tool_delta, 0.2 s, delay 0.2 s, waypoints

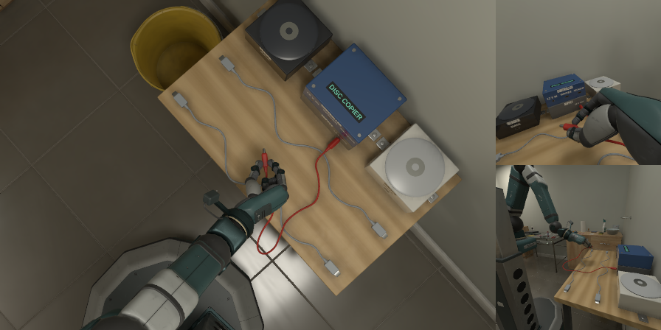R 42 1252 119, -4 65 76, 100 0 5, 1, tips 16 36 124, 17 58 125, 7 45 63. Base. Camera 1373, 1 100 10, 100 -1 0

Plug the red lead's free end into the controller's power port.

R500500501500500500499t501509497i501491497m500500500 B625487382
